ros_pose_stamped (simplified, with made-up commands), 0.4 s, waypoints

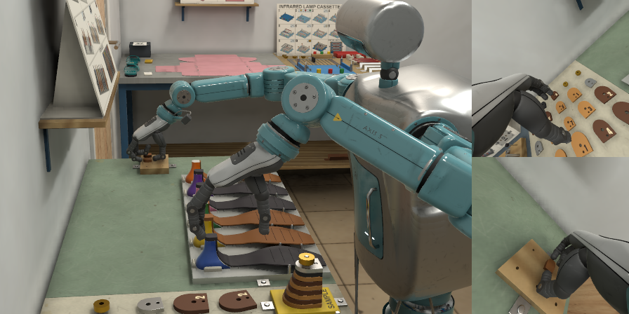R 647 -477 14, 0 0 -100, 100 9 0, 16, tips 17 25 106, 17 69 107, 7 44 74. L 499 379 207, 0 0 -100, -100 -1 0, 80, tips 15 1 125, 24 -94 125, 7 -94 125. Base. Camera 597 1209 602, -12 -94 -32, -99 12 2
right_pose: {position: {x: 0.6467, y: -0.4770, z: 0.0139}, orientation: {x: 0.675, y: 0.738, z: -0.001, w: 0.000}}
right_gripper: {position: 0.0162}
right_thumb: {thumb_x: 0.0167, thumb_y: 0.0250, thumb_z: 0.1060}
right_index: {index_x: 0.0171, index_y: 0.0686, index_z: 0.1075}
right_middle: {middle_x: 0.0066, middle_y: 0.0438, middle_z: 0.0738}
left_pose: {position: {x: 0.4993, y: 0.3790, z: 0.2069}, orientation: {x: -0.710, y: 0.705, z: 0.000, w: 0.000}}
left_gripper: {position: 0.0796}
left_thumb: {thumb_x: 0.0150, thumb_y: 0.0007, thumb_z: 0.1247}
left_index: {index_x: 0.0241, index_y: -0.0938, index_z: 0.1255}
left_middle: {middle_x: 0.0068, middle_y: -0.0940, middle_z: 0.1255}
base: {forward: 0.0000, left: 0.0000, turn_left: 0.000}

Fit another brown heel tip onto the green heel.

right_pose: {position: {x: 0.6467, y: -0.4770, z: 0.0119}, orientation: {x: 0.676, y: 0.737, z: -0.001, w: 0.000}}
right_gripper: {position: 0.0092}
right_thumb: {thumb_x: 0.0177, thumb_y: 0.0300, thumb_z: 0.1060}
right_index: {index_x: 0.0181, index_y: 0.0645, index_z: 0.1072}
right_middle: {middle_x: 0.0066, middle_y: 0.0438, middle_z: 0.0739}
left_pose: {position: {x: 0.4987, y: 0.3786, z: 0.2070}, orientation: {x: -0.708, y: 0.706, z: 0.001, w: -0.002}}
left_gripper: {position: 0.0792}
left_thumb: {thumb_x: 0.0149, thumb_y: 0.0007, thumb_z: 0.1246}
left_index: {index_x: 0.0240, index_y: -0.0935, index_z: 0.1255}
left_middle: {middle_x: 0.0068, middle_y: -0.0942, middle_z: 0.1255}
base: {forward: 0.0000, left: -0.0004, turn_left: 0.000}
